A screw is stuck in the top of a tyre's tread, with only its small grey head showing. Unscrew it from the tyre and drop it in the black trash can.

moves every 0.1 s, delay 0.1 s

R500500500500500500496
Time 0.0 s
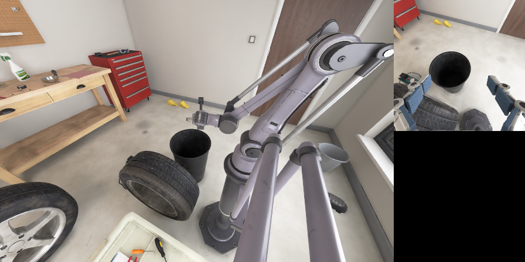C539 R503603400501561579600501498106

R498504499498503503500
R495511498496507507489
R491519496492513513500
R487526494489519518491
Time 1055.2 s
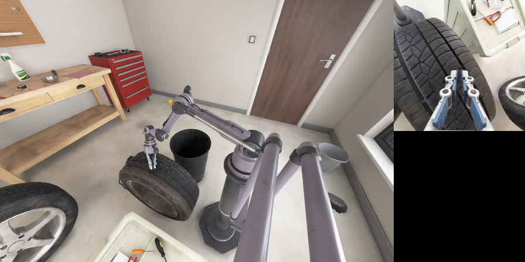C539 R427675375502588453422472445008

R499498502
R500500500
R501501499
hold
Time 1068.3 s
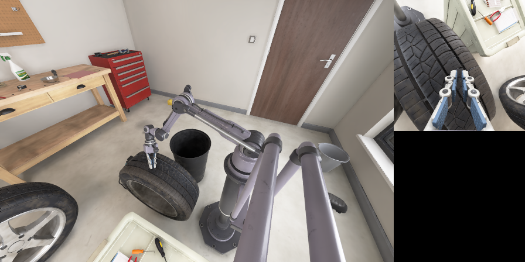C539 R427674376502588453421472445009

R501501499
hold
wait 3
R500501500
R500502500
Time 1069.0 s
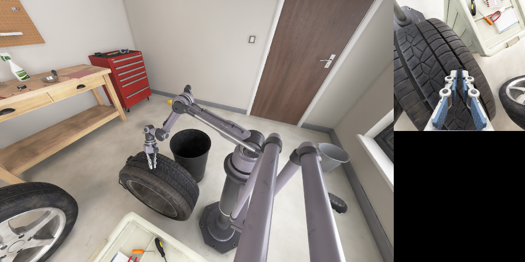C539 R428675376502588453421472445009

R500502500
R500502501
R500503501
R500504502
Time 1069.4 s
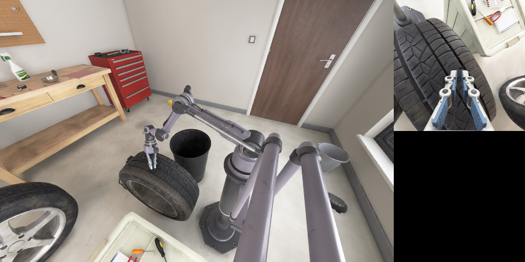C539 R428675376502588452421472445009

R500505502
hold
hold
R500505502
R500506502502500499490
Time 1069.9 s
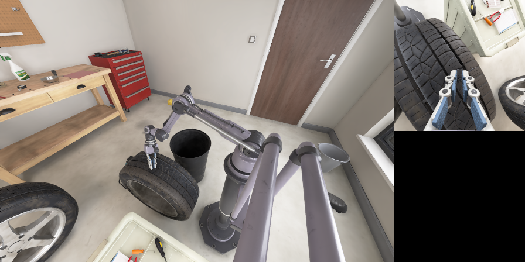C539 R428675376502588452422471445010

R499508502
R499510501
hold
hold
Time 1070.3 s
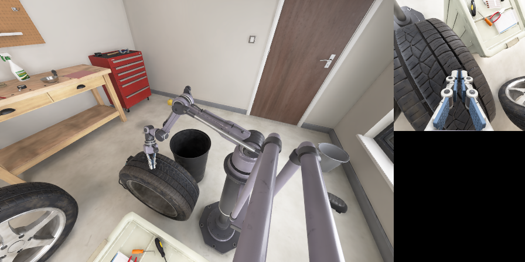C539 R427675376502588452422471445005

hold
R500506501502501499510
R500502501502500499507
R500500500
R500498499501500500500
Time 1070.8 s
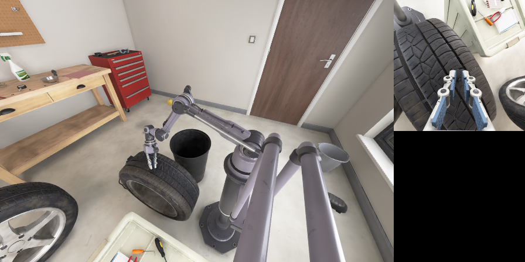C539 R428675376503588452422472445013

R500497499
R501497500
R501499501
R500501501
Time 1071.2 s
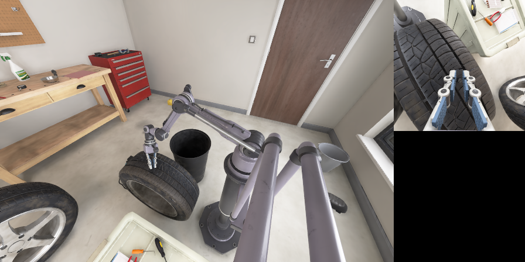C539 R428674375502588453421472445013

hold
hold
hold
R499500501500500500496
R498499501
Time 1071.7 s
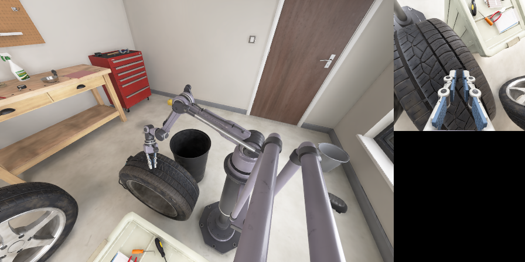C539 R428674376502588453421473445013

R499500500
R501501498
hold
hold
